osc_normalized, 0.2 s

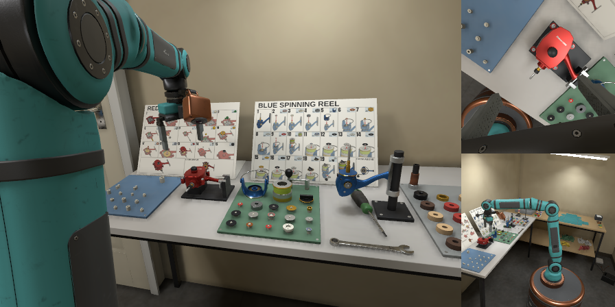R 708 187 195, 0 0 -100, 83 -56 0, 110. Base. Camera -18 -216 430, 89 31 -33, 31 -95 -7

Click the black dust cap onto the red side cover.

done
